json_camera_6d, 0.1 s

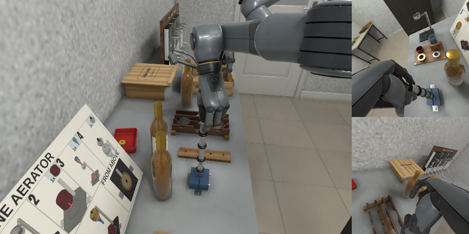R 162 -178 922, -24 88 42, -45 -48 75, 23, tips 17 19 108, 26 74 109, 6 44 75, -13 40 66. L 81 17 682, -8 74 67, -34 -65 68, 4, tips 17 -37 123, 25 -65 124, 6 -50 123, -14 -43 57. Camera 616, 1 -84 -54
{"right": {"position": [0.162, -0.178, 0.922], "rotation": [-0.861, 0.010, -0.508, -0.450, -0.479, 0.754], "gripper": 0.023, "thumb": [0.017, 0.019, 0.108], "index": [0.026, 0.074, 0.109], "middle": [0.006, 0.044, 0.075], "ring": [-0.013, 0.040, 0.066]}, "left": {"position": [0.081, 0.017, 0.682], "rotation": [-0.937, 0.176, -0.302, -0.341, -0.649, 0.680], "gripper": 0.004, "thumb": [0.017, -0.037, 0.123], "index": [0.025, -0.065, 0.124], "middle": [0.006, -0.050, 0.123], "ring": [-0.014, -0.043, 0.057]}}

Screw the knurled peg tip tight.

{"right": {"position": [0.163, -0.178, 0.921], "rotation": [-0.861, 0.010, -0.508, -0.450, -0.480, 0.753], "gripper": 0.023, "thumb": [0.017, 0.019, 0.108], "index": [0.026, 0.073, 0.109], "middle": [0.006, 0.044, 0.075], "ring": [-0.013, 0.040, 0.066]}, "left": {"position": [0.081, 0.016, 0.681], "rotation": [-0.937, 0.176, -0.302, -0.341, -0.649, 0.680], "gripper": 0.000, "thumb": [0.022, -0.061, 0.112], "index": [0.024, -0.052, 0.120], "middle": [0.006, -0.048, 0.122], "ring": [-0.013, -0.043, 0.057]}}
